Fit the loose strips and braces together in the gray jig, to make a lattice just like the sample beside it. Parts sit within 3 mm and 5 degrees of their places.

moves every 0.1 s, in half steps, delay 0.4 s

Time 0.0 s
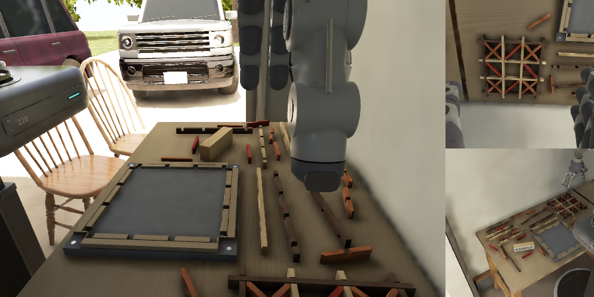C527 R513516301500600500508500600152t500408676i530590678m500590678r470590678e435405346

hold
Ri500503499r500503499
Ri500513494r500513494
Ri500520490r500520490
Ri500528483r500528483
Ri500522485r500522485
Ri500512491r500512491
Ri500506495r500506495
Ri500503497r500503497
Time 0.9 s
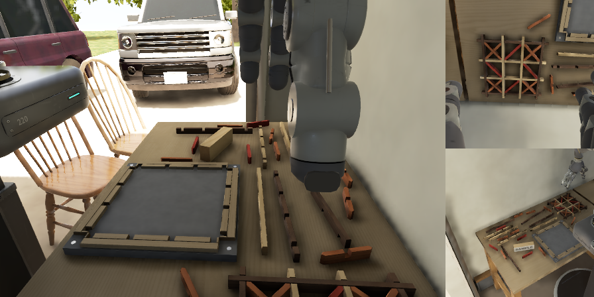C527 R513516301500600500508500600152t500408676i530606671m500590678r470606671e435405346

Rt500501500m500499500
R500502502500502500500t500509500i500502498m500491500r500502498
R502506508500504500500t500512500m500488500
R504514518500510500500t500511499m500489499
R508522527502516500500t500509499m500490499
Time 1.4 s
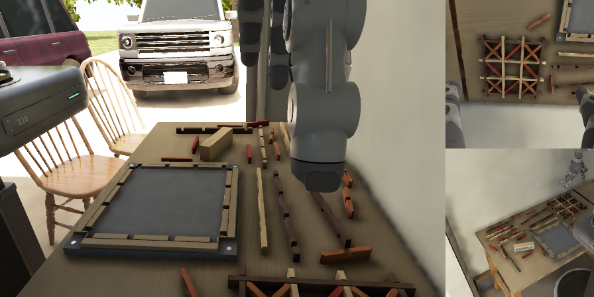C527 R513516301500600500508500600152t500407676i530622659m500590678r470622659e435405346

R510530537502522500500t500508500m500489500
R511538543502526500500t500507500m500488500
R512542549502530500500t500507500m500488500
R513542550502530500500t500507500m500488500
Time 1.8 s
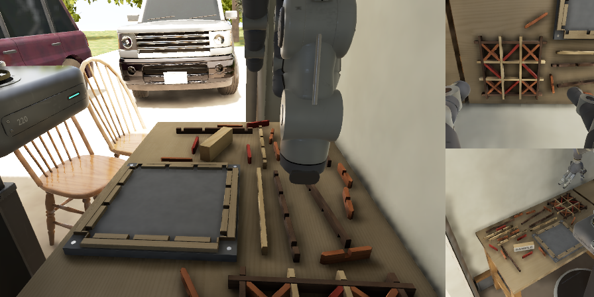C527 R513518304500600500514500599134t500420676i530622660m500577678r470622660e435405346

R513542552502530498500t500507500m500488500
R513542550502532498500t500508500m500488500
R513542550502530498500t500509500m500488500
R513544550502530498500t500509500m500488500
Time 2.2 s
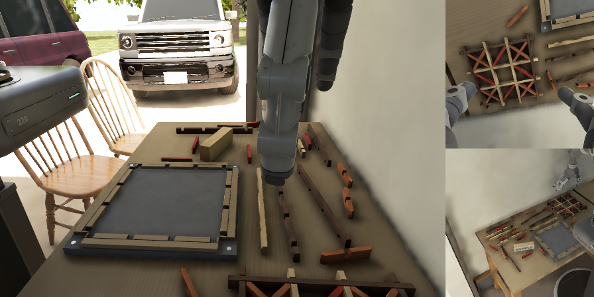C527 R516527314500600502535498594111t500428676i530622660m500563678r470622660e439406349

R513542550502530498500t500510499m500488500
R513542550502530500500t500510500m500488500
R513542550502530500500t500510500m500488500
R513542550502532498500t500509500m500488500e524516534
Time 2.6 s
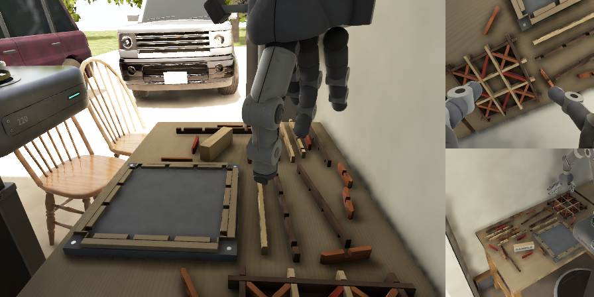C527 R519537326502600502556497583089t500436676i530622660m500548678r470622660e444408353

R511542551502532498500t500511500m500488500e522516536
R511542553502530498500t500512500m500488500e522518534
R513542550501530496500t500512500m500495500e522520534
R513542550501530496500t500512500m500495500
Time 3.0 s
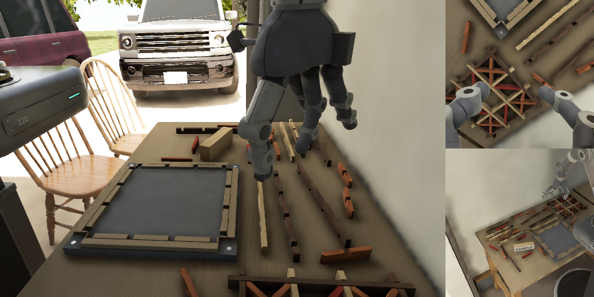C527 R522546337502600503575496567064t500447676i530622660m500534678r470622660e449411358

R513542550502530498500t500512500m500497500
R513542550502530498500t500513500m500497500
R513544550502530498500t500513500
R513544550502530498500t500503499m500494498
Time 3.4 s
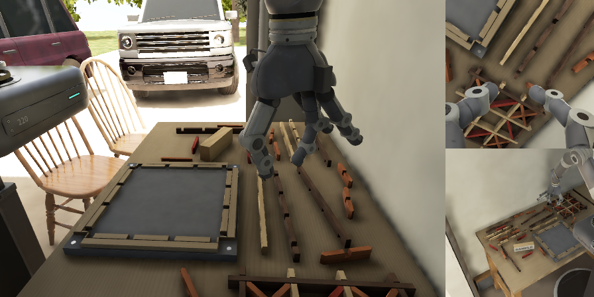C527 R524555347505600502587495549042t500458676i530622660m500523678r470622660e455416367

R511542551502530498500t500510496i500499500m500483493r500499500
R513544550499530496500t500503499i500503497m500497499r500503497
R511546545500526498500t500511497i500501499m500490496r500501499
R507546535502520498500t500500502i500506495m500510504r500506495
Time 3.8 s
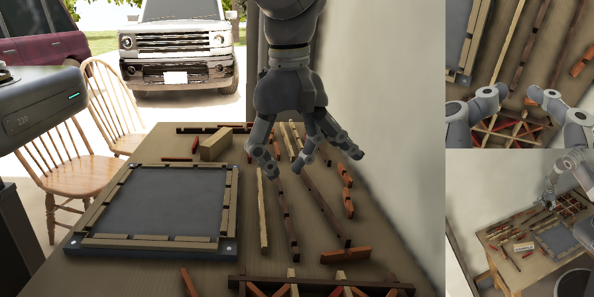C527 R528566360506600502597493524023t500473676i530622660m500520678r470622660e460422375

R505542523502514498500t500501500i500504496m500501500r500504496
R502536512500508498500t500497502i500505496m500510504r500505496
R501526506i500504496r500504496e512518510
R500516502t500499501e507512505
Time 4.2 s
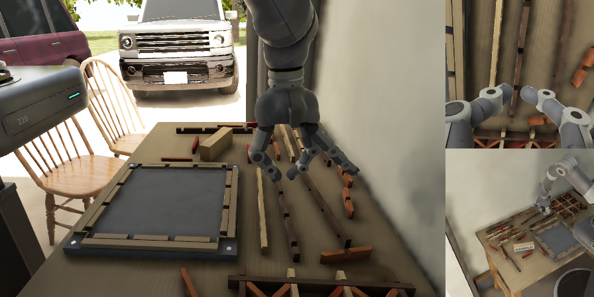C527 R530576370508600500600492502006t500480674i530619662m500509674r470619662e464430386

R500508500502500500500
hold
hold
R500502498i500503497m500499500r500503497
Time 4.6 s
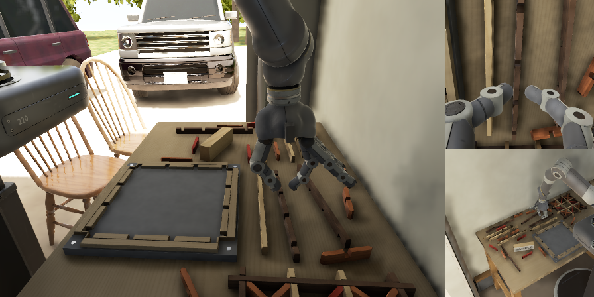C527 R531584373509600499600491497017t500478676i530622660m500518678r470622660e468435389

R498512492t500501500i500504496r500505496
R497526486i500505496
R498536488i500503497r500503497
R499538496i500503497
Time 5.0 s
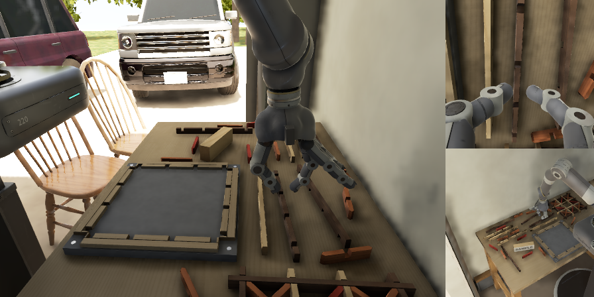C527 R531584373509600500600491497018t500478676i530622660m500519678r470622660e468436389

R502528498i500501499
R500516500t500504500m500495500
R500508498
Rt500504500m500494500
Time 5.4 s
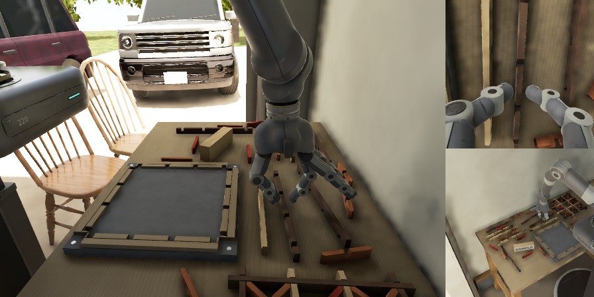C527 R531591371508600500600492497016t500479676i530624658m500518678r470625657e472439387

Rt500504500m500494499
Rt500501500m500498499
Rt500502499i500498502m500495498r500498502
Rt500503499i500493506r500493506
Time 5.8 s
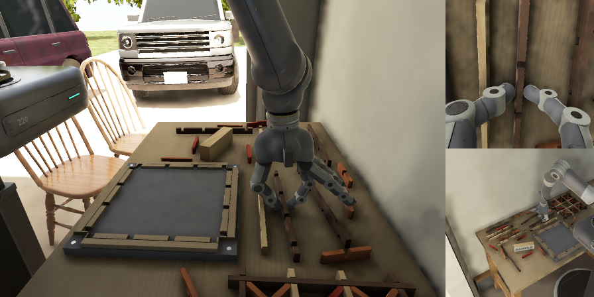C527 R531594371509600500600491497009t500482676i530625657m500515678r470625657e475441387

R500498500m500494498
R500484500i500493505r500492506
R498464500i500493505r500492506
R488436502i500493505r500492506
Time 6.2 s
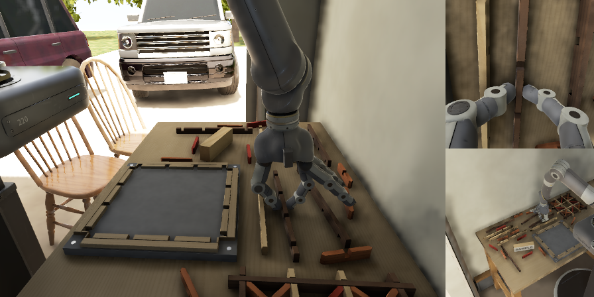C527 R531594371509600500600491497007t500483676i530624657m500513678r470624657e475441386

R472418504i500493505r500493505
R439438511500502500500e433444512
R408468518498504502500e437452511
R392490521498504502500e444458504
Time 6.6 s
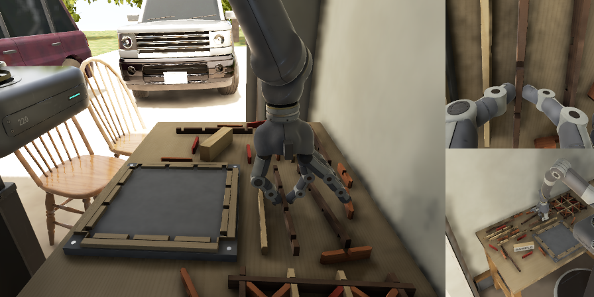C527 R530588371509600500600491497006t500483676i530615665m500513678r470614665e472439387

R392502519500504502500e453468500
R407522516e479486496
R431540513500502502500e509504492
R464542505e527514490
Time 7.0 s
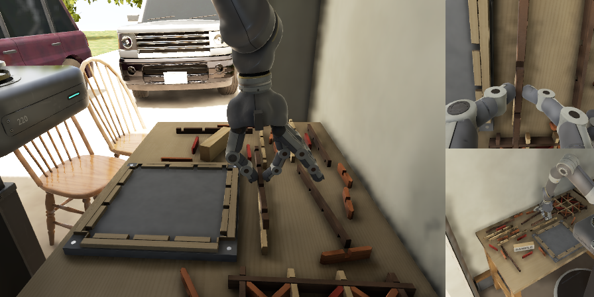C527 R515577374509600500599491495006t500483676i530609669m500513678r470609669e459426388

R488532502e529516492
R498516500500500502500e517510494
Re505502497
hold
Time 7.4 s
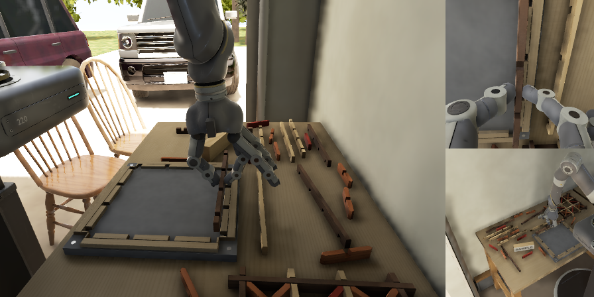C527 R497583377508600500599492493006t500483676i530609669m500512678r470609669e453422386

hold
R500502498500500502500
R500506498
R500510500
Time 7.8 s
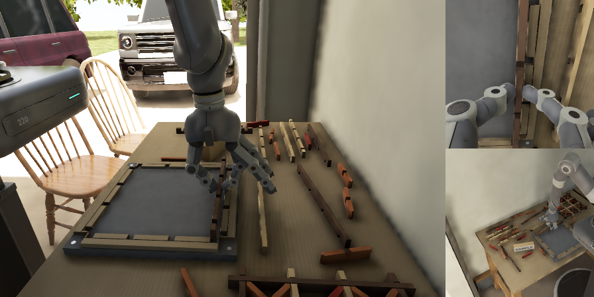C527 R496586377508600500599492493006t500483676i530609669m500513678r470609669e457424385

R500512500
R500512500
R500510500i500499501m500497499r500499500
R500506500t500501500i500499500m500499500
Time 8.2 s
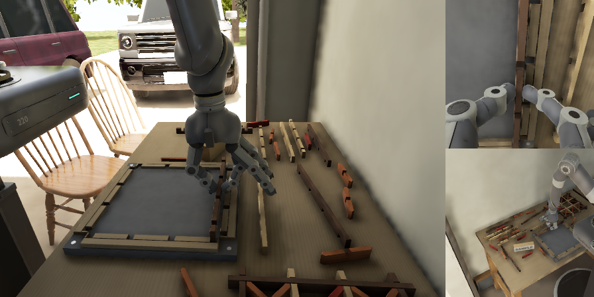C527 R496587377507600500600493493006t500483676i530609669m500513678r470609669e458425385

R500504500t500499500i500500499m500501500r500501500
Rt500498500i500501499m500503500
Rt500496500m500504500
Rt500496500i500501500m500506501
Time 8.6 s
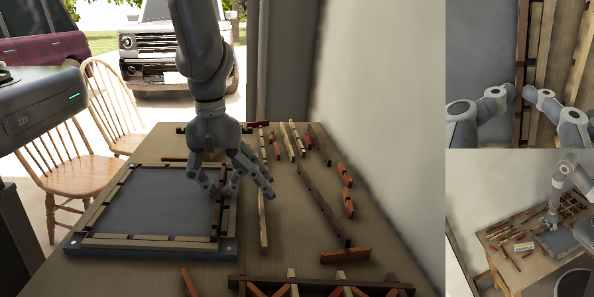C527 R496589377507600500599493493006t500483676i530609669m500512678r470608669e461426384

Rt500496500r500499500
Rt500499500m500507502
hold
R502500500m500507502
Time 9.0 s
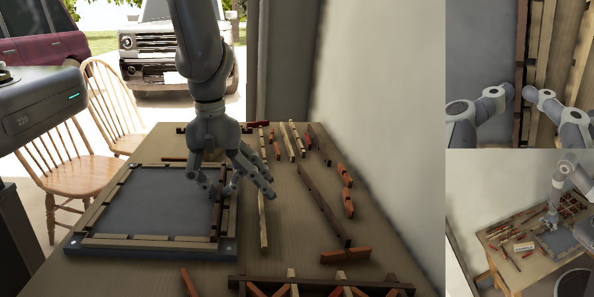C527 R496590377507600500599493493010t500480676i530610668m500513677r470610669e461427384

R500486500
R500468502m500506502
R509450523i500506496m500501500r500507496e447474528
R521438549500500498500i500510493m500499499r500511492e435472530
